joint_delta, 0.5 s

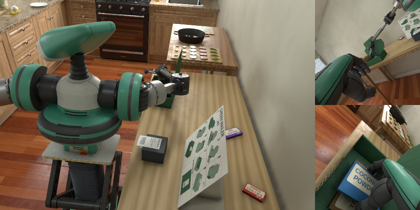R joints 83 42 -93 67 55 -49 46, 672 -301 56, -1 -8 -100, 99 -13 0, 79, tips 14 -3 124, 20 91 125, 4 91 126, -13 91 122, -27 89 109. L joints 99 120 -116 111 164 -69 -108, 288 358 167, 27 -59 -76, -31 70 -65, 39, tips 15 -20 124, 21 -74 125, 4 -74 125, -13 -74 121, -27 -77 110. Torso joints 270. Base. Camera -782 -350 935, 82 4 -57, 9 -99 5

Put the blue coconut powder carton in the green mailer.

R476486499475486524508485t500515501i500491500m501495500r500497500 L500499500500500500500501t500500500i500500500m500500500r500500500l500500500 B500500500
